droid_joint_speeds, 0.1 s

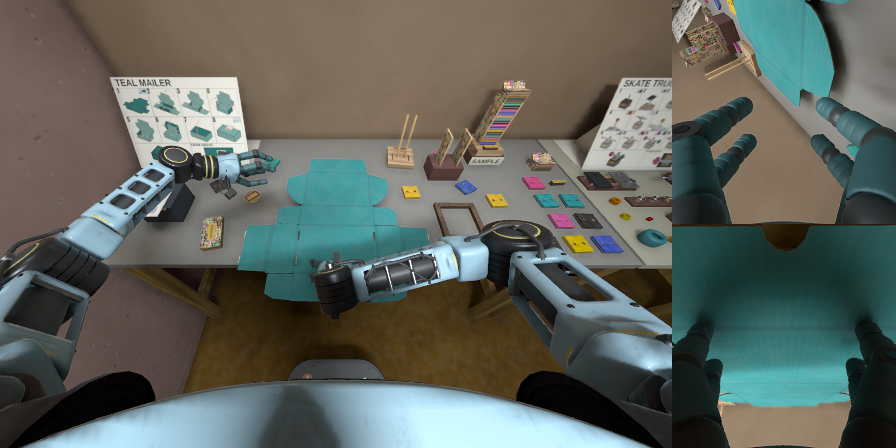R joints 62 19 -102 117 24 -93 15, 381 0 841, 54 -1 -84, 2 100 0, 112, tips 18 -66 131, 19 66 131, -19 66 131, -19 -66 131. L joints 54 45 -56 62 125 -52 -99, 649 212 951, 44 -78 -46, 14 56 -82, 51, tips 19 34 131, 19 -33 131, -19 -33 131, -19 33 131. Torso joints 717. Base. Head 0 54. Camera 127 1 1406, 58 0 -81, 0 -100 0

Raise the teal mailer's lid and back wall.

[-0.12, -0.18, -0.46, -0.09, -0.84, -0.28, 0.36, 0.00, 0.000, 0.000, 0.000, 0.000, 0.000, 0.000, 0.000, 0.000, 0.000, 0.000, 0.000, 0.000, -0.09, -0.30, 0.26, -0.46, 0.24, -0.03, -0.33, 0.55, 0.000, 0.000, 0.000, 0.000, 0.000, 0.000, 0.000, 0.000, 0.000, 0.000, 0.000, 0.000, 0.000, 0.000, 0.000, 0.00, 0.00, 0.00]
